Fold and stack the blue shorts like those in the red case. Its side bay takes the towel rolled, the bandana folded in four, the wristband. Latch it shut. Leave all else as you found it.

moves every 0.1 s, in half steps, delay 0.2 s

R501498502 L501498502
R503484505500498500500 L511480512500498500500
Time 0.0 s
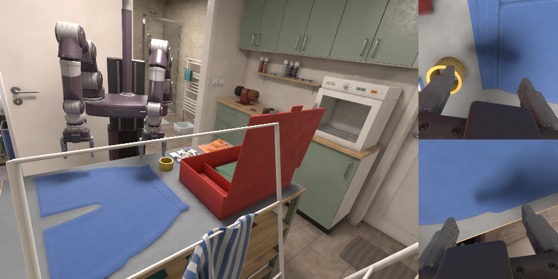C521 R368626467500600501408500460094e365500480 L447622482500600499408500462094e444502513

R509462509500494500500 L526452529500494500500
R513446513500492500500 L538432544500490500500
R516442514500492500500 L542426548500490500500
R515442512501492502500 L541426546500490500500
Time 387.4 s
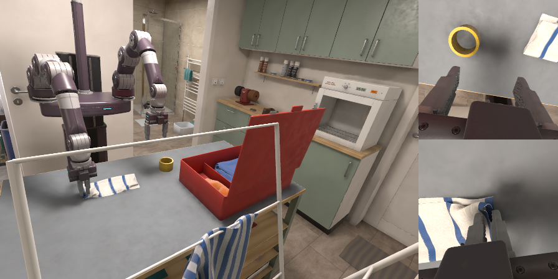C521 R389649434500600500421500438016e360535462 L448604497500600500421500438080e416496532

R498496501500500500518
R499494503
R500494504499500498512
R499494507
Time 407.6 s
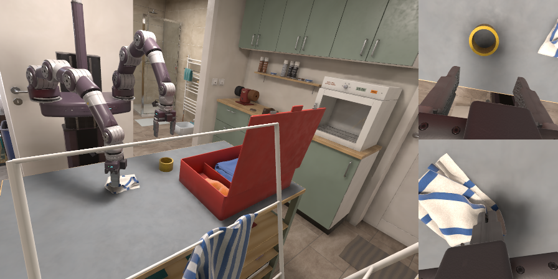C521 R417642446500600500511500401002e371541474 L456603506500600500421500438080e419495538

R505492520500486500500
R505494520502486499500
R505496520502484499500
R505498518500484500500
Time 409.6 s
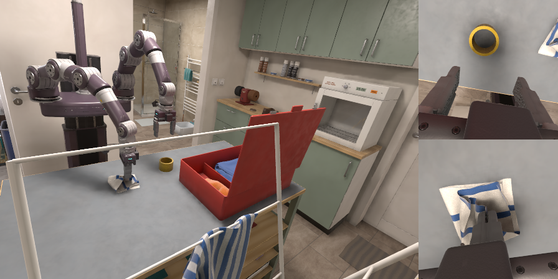C521 R424641461500600500555501417002e376539483 L456603506500600500421500438080e419495538

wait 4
R500498500499498498500
R502498499
R504500500499496498500
R506500499
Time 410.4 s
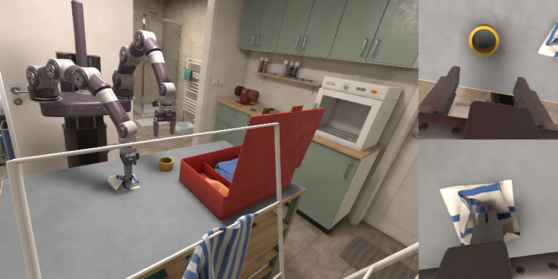C521 R425641461500600500556500417002e376539483 L456603506500600500421500438080e419495538

R507502501499496498500
R507502501499496498500
R508502498499496498500
R508504498499496498500
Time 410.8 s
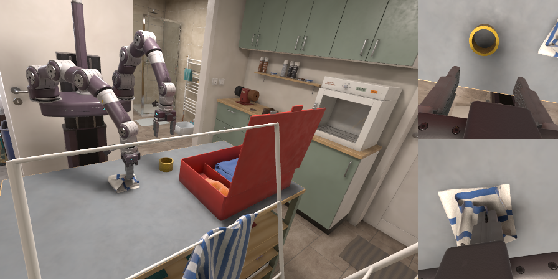C521 R426642461501600500558499419002e376541483 L456603506500600500421500438080e419495538

R506506499
R506506499499496498500
R508504498
R507506496501498497500
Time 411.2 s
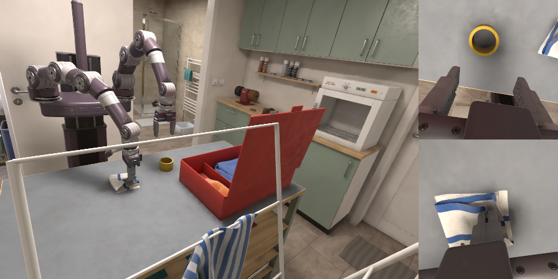C521 R429643461502600499560498420002e377544483 L456603506500600500421500438080e419495538

R505508497
R505508497502498499500
R505508497
R504508496501498497500
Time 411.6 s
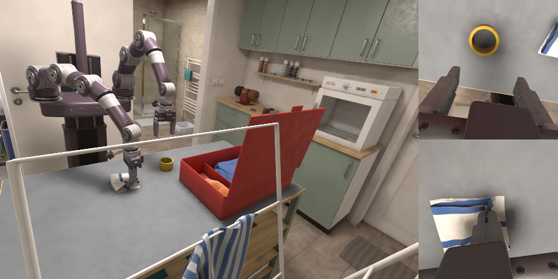C521 R431645460503600500562498421002e377547483 L456603506500600500421500438080e419495538

R503508496
R501508497
R501506497
R501506497
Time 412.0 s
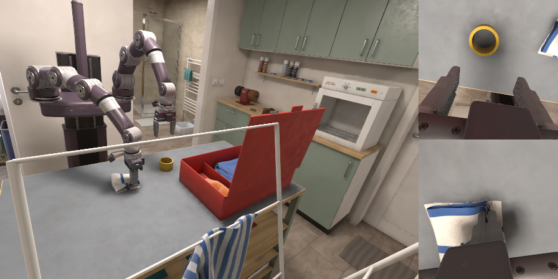C521 R432647459503600501563498422002e377551482 L456603506500600500421500438080e419495538

hold
hold
hold
hold
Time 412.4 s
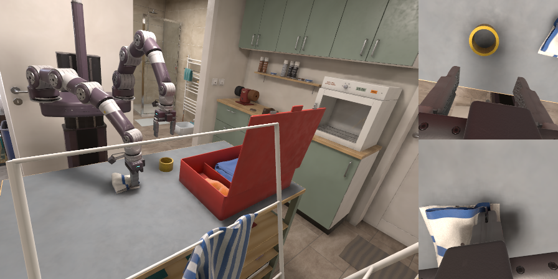C521 R433649459504600501563498422002e377554482 L456603506500600500421500438080e419495538

R498498501500500500508
R499498498
R500498496499500498509
R502498495498500496500
R504498494496500497504
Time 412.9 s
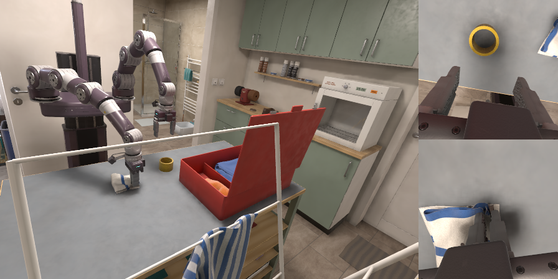C521 R433649458503600501563498422010e377555482 L456603506500600500421500438080e419495538

R504498494496500496500
R504498494496500496500
R504498489496500496500
R507500487496500496500
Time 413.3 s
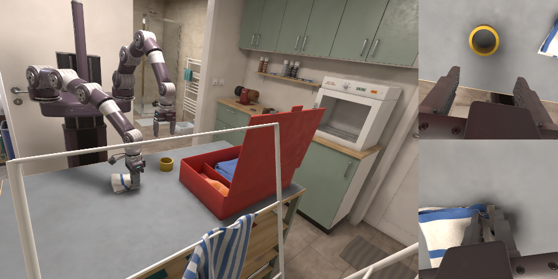C521 R434649457506600498563495422020e377555482 L456603506500600500421500438080e419495538

R509498487496500496500
R509498487494500496503
R509498487493500495500
R507494487495500494500
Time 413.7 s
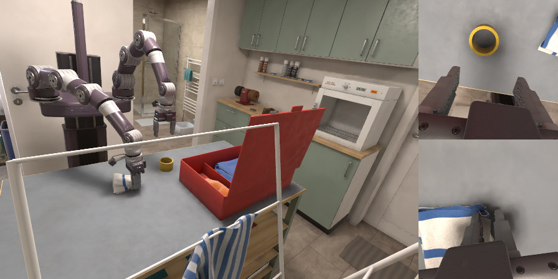C521 R436649454508600495563491423020e377556482 L456603506500600500421500438080e419495538

R504490491496500496500
R502484495496500496500
R497480499496504497500
R494478501498506501504
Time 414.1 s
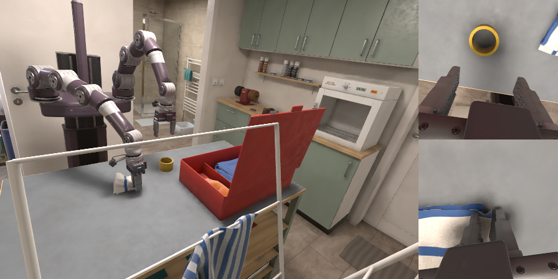C521 R438648452512599491562486423023e377556482 L456603506500600500421500438080e419495538

R492476502499506503500
R489476501500506500500
R489476501500508500503
R487478502499510503504
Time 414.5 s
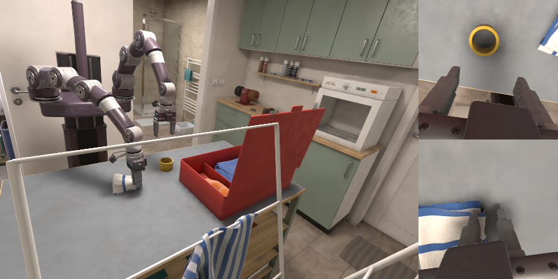C521 R438644452511599489560484421027e377551482 L456603506500600500421500438080e419495538

R488480504499512503500
R487482505501514502500
R484484504503516501500e501476497 Le502504499
R484482504503518501500
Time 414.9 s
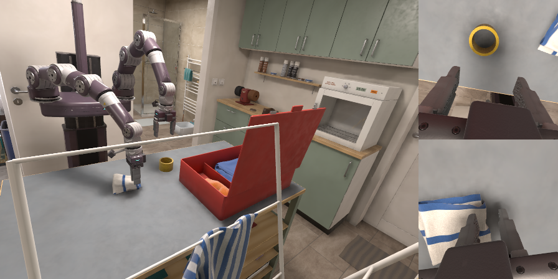C521 R436640452510599488554484417031e377546483 L456603506500600500421500438080e419495538

R482484505503520501503
R481482507503520501500
R479484506504520503500
R479484506504522503500
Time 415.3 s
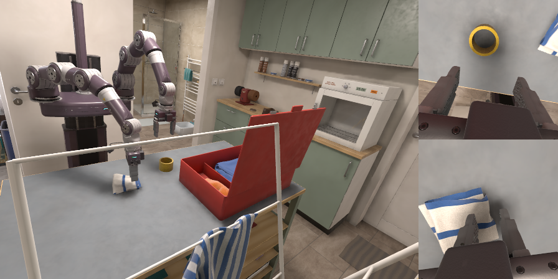C521 R434637453508599488543486411034e377540483 L456603506500600500421500438080e419495538

R479486506503522501500
R477486507504522500500
R477486507505522502503
R477486507504522503500
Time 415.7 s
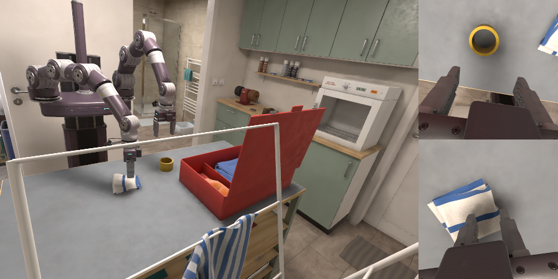C521 R430634454505599489528488405034e376535483 L456603506500600500421500438080e419495538

R477488507504522503500
R476490505503524501500
R478492505503524501500
R479492504504522503503
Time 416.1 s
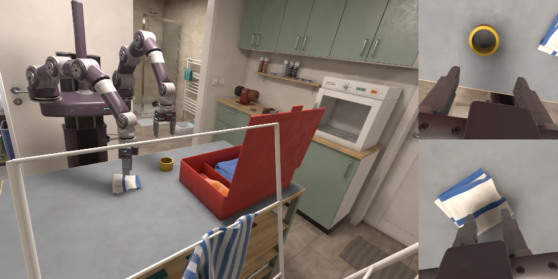C521 R425631456502600492512491401037e374530483 L456603506500600500421500438080e419495538

R479496504504522503500
R481496503504524500500
R483496502504526500500
R484498499503526501500
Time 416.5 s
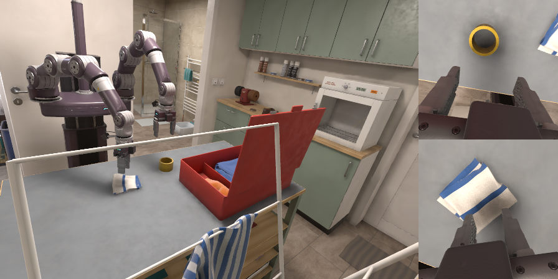C521 R421630456500600493494493400040e373528483 L456603506500600500421500438080e419495538

R486498498502528499500
R487498500502528499503
R487500500502528499500
R487500500502526499500
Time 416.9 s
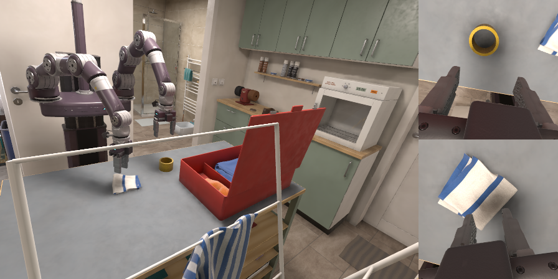C521 R418630456499600496475496403040e372526482 L456603506500600500421500438080e419495538

R487500500502526499500
R488502499502526499500
R490502498502524499500
R490500498502522499500
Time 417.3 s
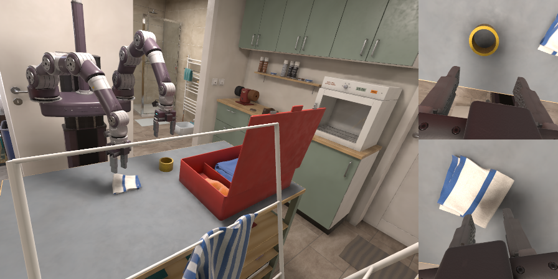C521 R416630456499600497456497410043e371525481 L456603506500600500421500438080e419495538

R490500498502522499500
R491502500501522497500
R491504500501520497500
R491504500502518499503
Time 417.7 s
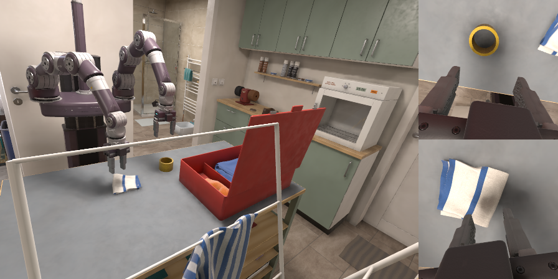C521 R415631456499600499441498420043e371525480 L456603506500600500421500438080e419495538

R490504498502516499500
R493502499502514499500
R496500500500510500500
hold
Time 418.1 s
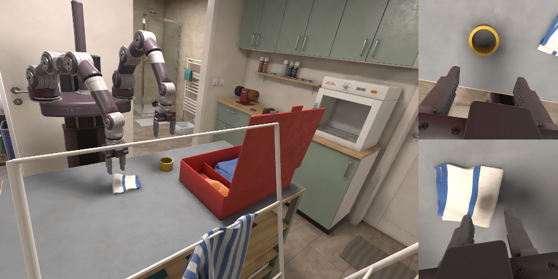C521 R413632456500600500430500429046e370525479 L456603506500600500421500438080e419495538

hold
R497500499502502499500
R496502497502506499497
R496502497501508497500
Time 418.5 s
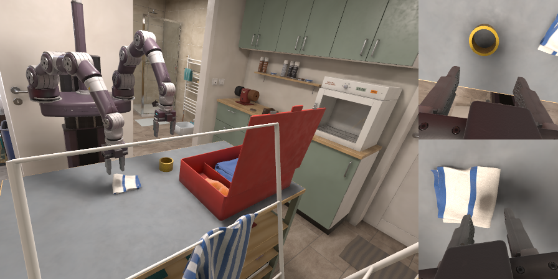C521 R413633456500600500427500432046e370525479 L456603506500600500421500438080e419495538

R496504497499508498500
R496506496500510500500
R496508496502512499500
R496510497501512497500
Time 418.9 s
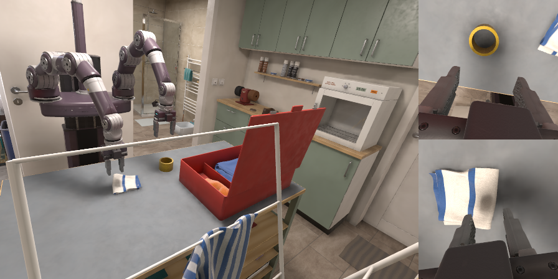C521 R413634455501600500423501436043e370526479 L456603506500600500421500438080e419495538

R496514497501512497500
R496516497501512497500
R496518497501512497497
R497518499501512497500
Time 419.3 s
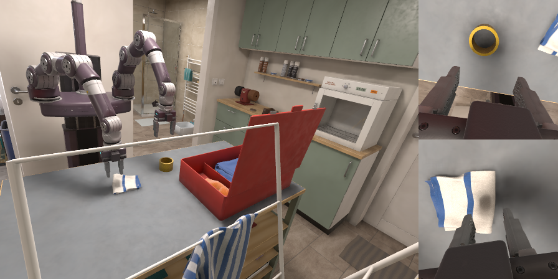C521 R412636454502600501418502443043e370528477 L456603506500600500421500438080e419495538

R497520499501512497500
R497520499501512497500
R497520499501512497500
R497520499502510499500
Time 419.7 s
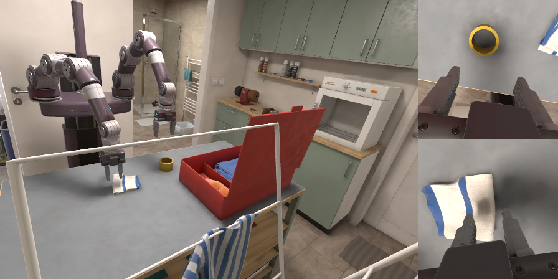C521 R412641454503600502413504450040e370531476 L456603506500600500421500438080e419495538

R498522501502508499500
R498522501
R498522501
R497522499
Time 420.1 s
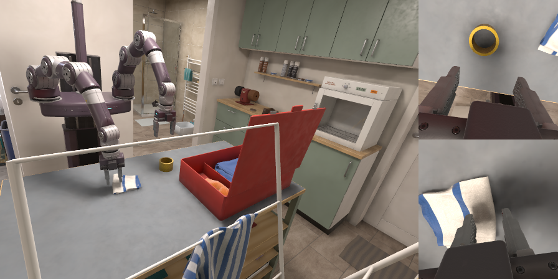C521 R412646453504600503410505457040e371535475 L456603506500600500421500438080e419495538

R497518499
R496510502
hold
hold
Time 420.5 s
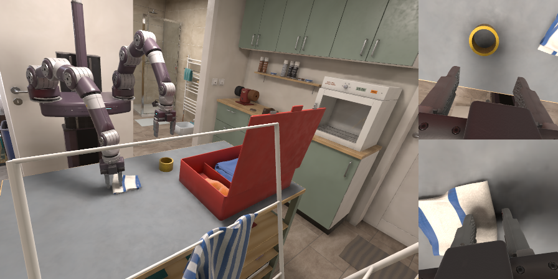C521 R412650453504600503410505458040e371539475 L456603506500600500421500438080e419495538

hold
R500498500500500500496
R501500502500500500493
R501500502
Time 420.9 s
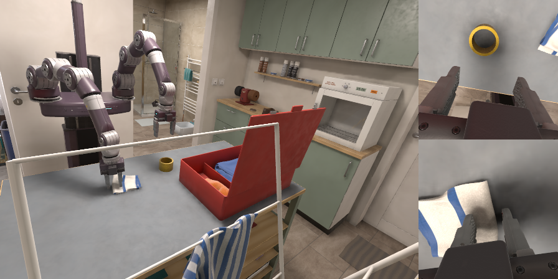C521 R412651453505600502410505458040e371540475 L456603506500600500421500438080e419495538

R501498502500500500496
R501498502
R502498504499500498497
hold
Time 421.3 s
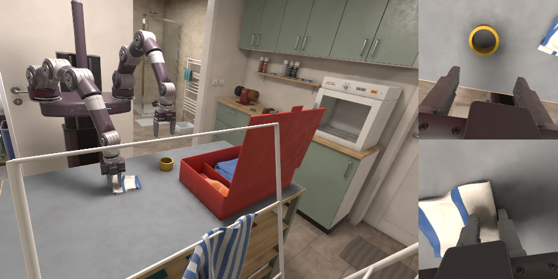C521 R413651454504600503410505458029e371540475 L456603506500600500421500438080e419495538

R501498502500500500497
R501498502
R502498504500500500496
R502498504
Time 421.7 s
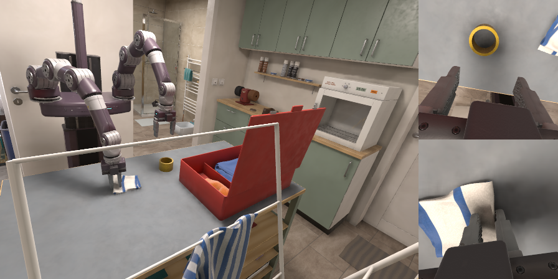C521 R414651454505600502410505458023e372540475 L456603506500600500421500438080e419495538

R501498502500500500497
R501498502
R501500502500500500496
R502500504
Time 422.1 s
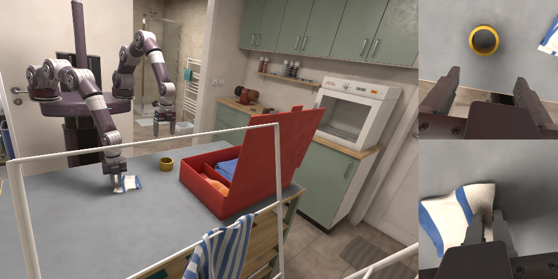C521 R414651454504600502409505458016e372541476 L456603506500600500421500438080e419495538

R502498504500500500494
R504500503499500498494
hold
R501504502
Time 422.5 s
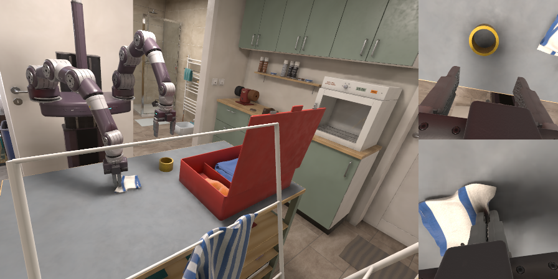C521 R415651455504600502410505458006e372541476 L455603506500600500421500438080e419495538

R502504504
R499504503501500502490
hold
R498504501
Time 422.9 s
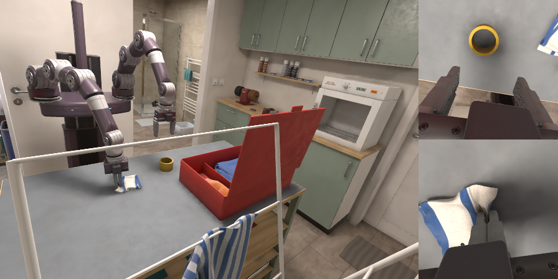C521 R416651455505600502410505458003e373541477 L455603506500600500421500438080e419495538

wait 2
R496498502
R497492504
R499484503
R501478502
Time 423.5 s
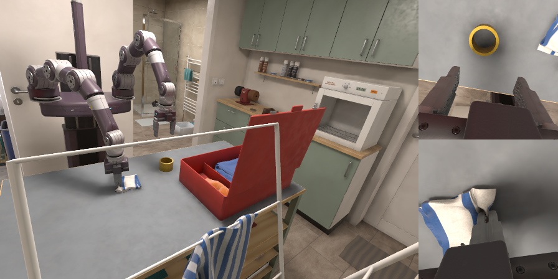C521 R416650455504600502410505458003e373541477 L455603506500600500421500438080e419495538

R502476504498500501500 L496498502
R502478504499500503500
R504476504
R506476504499500503500
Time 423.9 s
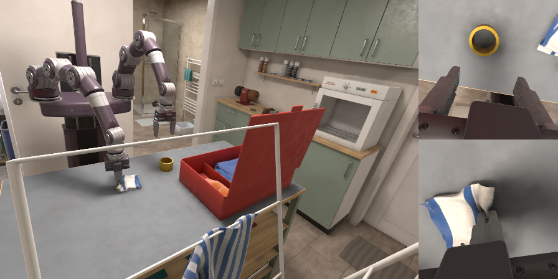C521 R417647456504600501410504458003e373538477 L456603506500600500421500438080e419495538

R507476505
R507476505
R507476505
R507476505499500503500
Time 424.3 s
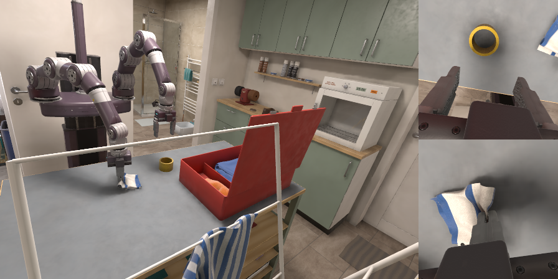C521 R418642456502600501409502458003e373536479 L456603506500600500421500438080e419495538

R507478505
R507482505
R507484505
R506486504498500501500
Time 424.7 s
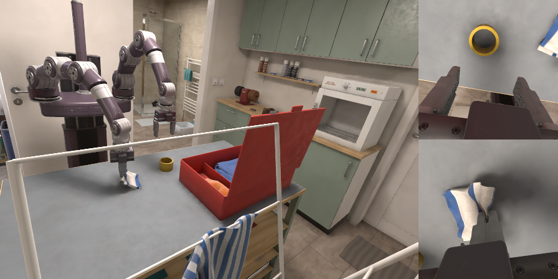C521 R420638457501600500409501458003e373533480 L456603506500600500421500438080e419495538

hold
R498496501500500500500
hold
hold
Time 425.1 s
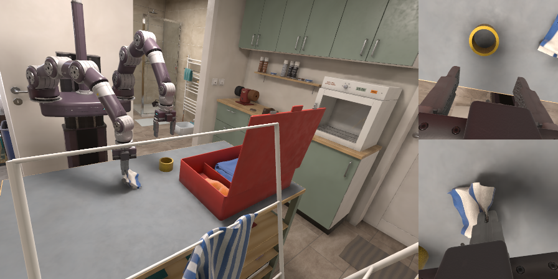C521 R422635458500600500409500458003e374533481 L456603506500600500421500438080e419495538

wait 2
R502490504
R505482506
R508478507
R508476507
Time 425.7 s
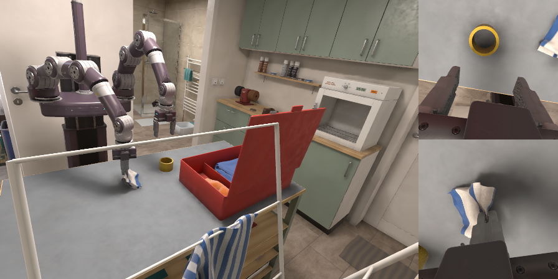C521 R422635458500600500409500458003e374532481 L456603506500600500421500438080e419495538

R508472507497498499500
R506470508
R504470507499498498500
R502470504499498498500
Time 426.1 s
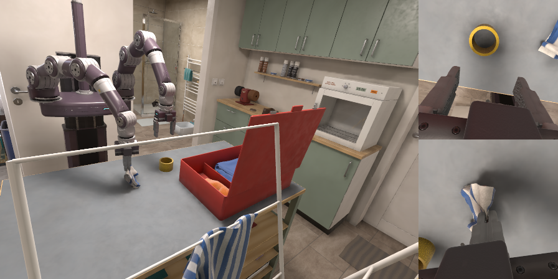C521 R425630459500600499410500457003e374530483 L456603506500600500421500438080e419495538

R498468501500496500500
R495470503500494500500
R495472503499492498500
R495474503497492499500
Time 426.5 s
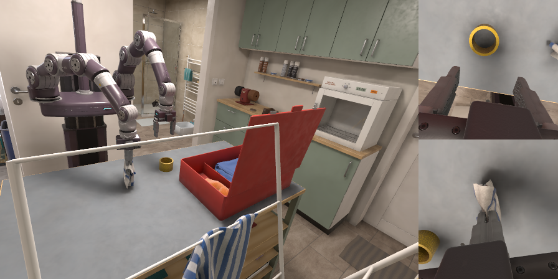C521 R426623460501600498410500455003e373525484 L456603506500600500421500438080e419495538

R493476504498490501500
R493478504500490500500
R493480504500492500500
R492484502500494500500
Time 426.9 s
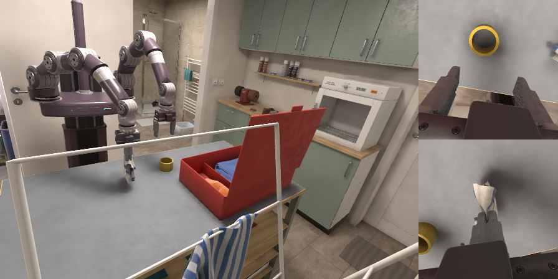C521 R425618461501600497414500450003e372521486 L456603506500600500421500438080e419495538

R494490501500496500500
hold
hold
hold
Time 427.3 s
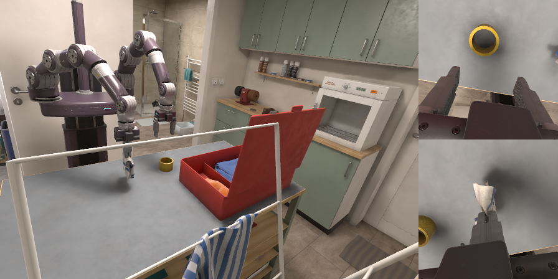C521 R424615461502600497416500446003e371518486 L456603506500600500421500438080e419495538

hold
hold
hold
hold
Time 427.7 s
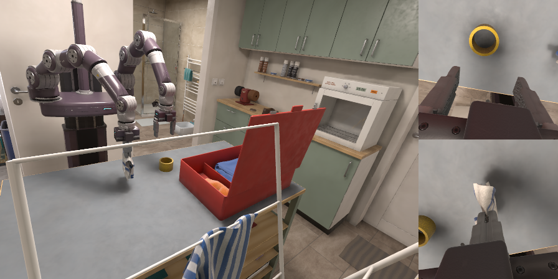C521 R424615461501600497416500446003e371518486 L456603506500600500421500438080e419495538

hold
hold
hold
hold
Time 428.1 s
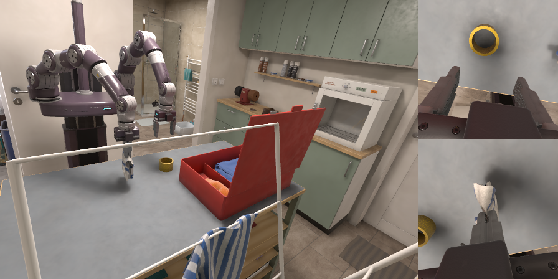C521 R424615461501600497416500446003e371518486 L456603506500600500421500438080e419495538

hold
R496498500
R494498501 B501501500
R493498499 B501503500
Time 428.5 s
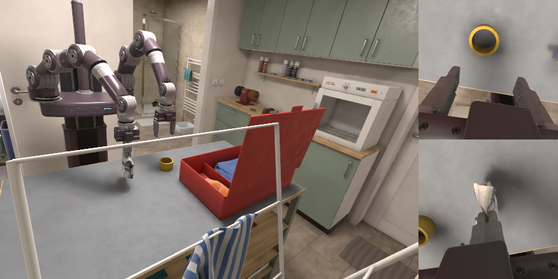C521 R424615461501600497416500446003e371518486 L456603506500600500421500438080e419495538

R491498500 B502504500
R489500501 B502504500
R488498499 B502504500
R487498496 B503505500
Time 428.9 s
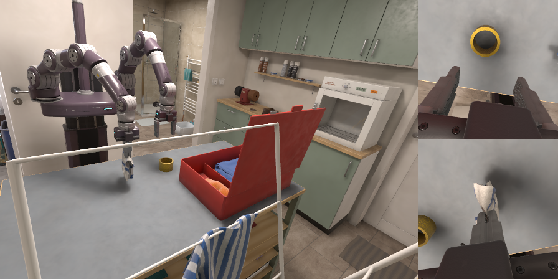C521 R424615461502600497416500446003e371517486 L457603507500600500421500438080e420495538

R483496497 B503506500
R483498497 B503506500
R483498497 B504507500
R479498499 B505508500
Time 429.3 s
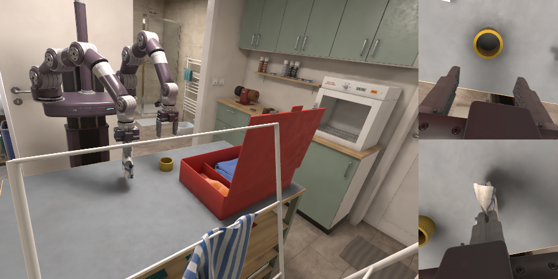C521 R424615461502600497416500446003e372516486 L459603507500600500421500438080e423495539

R479500497 B504508500
R479498497 B504509500
R476496496 B505510500
R474498497 B506510500
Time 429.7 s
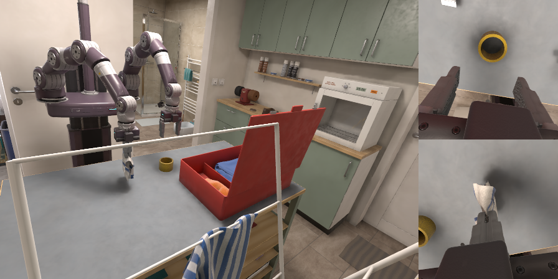C521 R424615461501600497416500446003e374514486 L463603508500600500421500438080e426495539

R475498495 B506510500
R472498494 B506511500
R470498495 B506512500
R470498497 B507512500
